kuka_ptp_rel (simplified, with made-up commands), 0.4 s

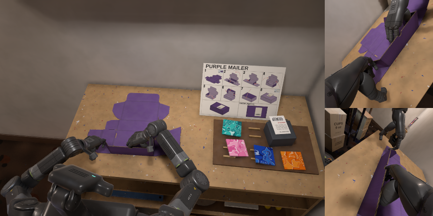R joints 55 21 -50 81 77 -78 -47, 494 -35 17, 1 0 -100, 1 100 0, 62, tips 16 9 124, 21 88 125, 4 85 125, -13 86 122, -28 88 109. L joints 38 42 -40 122 39 -81 32, 446 161 48, 0 0 -100, -93 36 0, 39, tips 15 -8 118, 15 -81 116, 6 -44 74, -10 -40 66, -22 -39 59. Torso joints 275. Base. Camera -199 -300 1241, 62 11 -77, 12 -99 -5

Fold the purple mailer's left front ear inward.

R: GRIP(58.9)
L: PTP_REL {A1 4.09, A2 -10.19, A3 -4.26, A4 -5.32, A5 -9.08, A6 -6.19, A7 7.32}
L: GRIP(29.4)
L: SET_thumb({thumb_x 0.3, thumb_y -7.5, thumb_z -9.8})
L: SET_index({index_x 1.3, index_y 7.8, index_z -5.6})
